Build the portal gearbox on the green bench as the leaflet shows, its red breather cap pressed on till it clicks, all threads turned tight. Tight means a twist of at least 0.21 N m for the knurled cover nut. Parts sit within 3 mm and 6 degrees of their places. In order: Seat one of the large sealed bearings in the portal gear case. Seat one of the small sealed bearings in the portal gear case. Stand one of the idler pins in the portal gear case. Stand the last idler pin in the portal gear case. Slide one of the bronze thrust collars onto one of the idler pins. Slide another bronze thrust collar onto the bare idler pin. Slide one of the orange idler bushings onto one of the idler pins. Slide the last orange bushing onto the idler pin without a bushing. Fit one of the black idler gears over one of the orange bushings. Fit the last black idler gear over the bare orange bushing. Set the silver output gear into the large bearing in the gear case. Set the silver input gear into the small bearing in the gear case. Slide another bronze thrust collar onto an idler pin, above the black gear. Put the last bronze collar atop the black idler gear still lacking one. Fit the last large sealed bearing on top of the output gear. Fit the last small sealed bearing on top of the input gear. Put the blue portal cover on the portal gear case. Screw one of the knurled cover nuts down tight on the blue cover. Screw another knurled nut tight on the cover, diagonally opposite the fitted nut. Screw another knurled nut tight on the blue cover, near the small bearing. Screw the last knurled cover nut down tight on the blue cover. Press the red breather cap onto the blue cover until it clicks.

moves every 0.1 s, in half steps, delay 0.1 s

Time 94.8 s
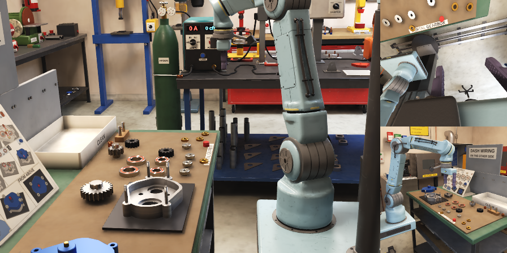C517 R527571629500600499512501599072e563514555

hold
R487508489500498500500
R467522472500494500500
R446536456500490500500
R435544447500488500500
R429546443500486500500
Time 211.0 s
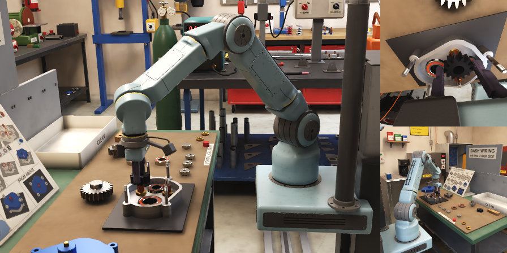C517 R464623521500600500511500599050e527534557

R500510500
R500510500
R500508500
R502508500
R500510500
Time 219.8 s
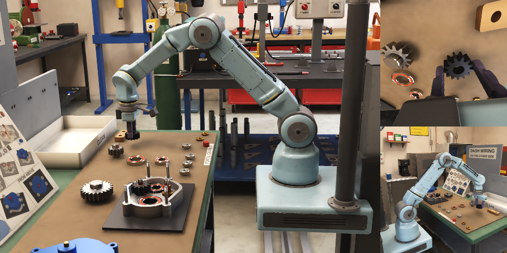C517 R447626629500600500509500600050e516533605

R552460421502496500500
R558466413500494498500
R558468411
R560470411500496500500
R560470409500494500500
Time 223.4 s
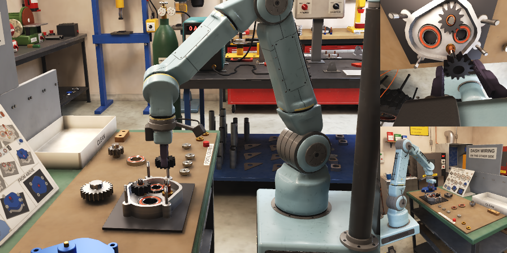C517 R482611520500600500499500600050e547514537

R500500498
R502504496
R504508494
R504508494
R502508496
R502510498
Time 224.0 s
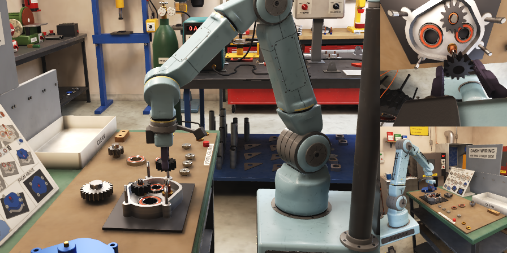C517 R483613518500600500499500600050e546514536

R500510500
R500508500
R500508500
R500510500
R500510500
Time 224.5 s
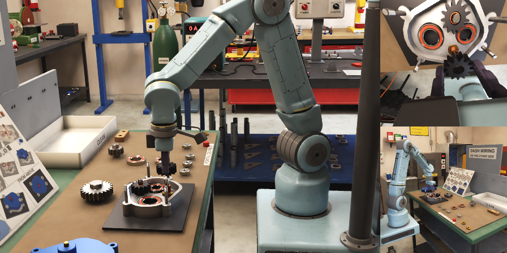C517 R483616518500600500499500600050e545515536

R500510500
R500510500
R500510500
R500510500
R500510500
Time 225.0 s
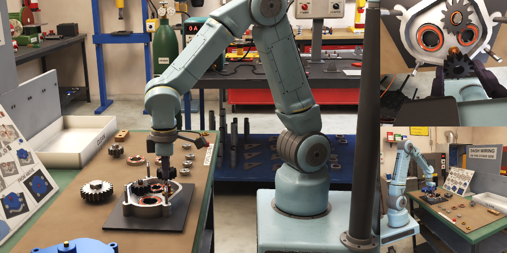C517 R483619518500600500499500600050e543515535

R500508500
R500508500
R500510500
R500510502
R502510502
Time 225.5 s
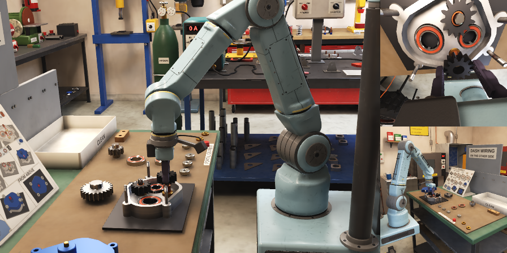C517 R483622518500600500499500600050e541516534

R500510500
R500510498
R500508500
R500508500
R500510500
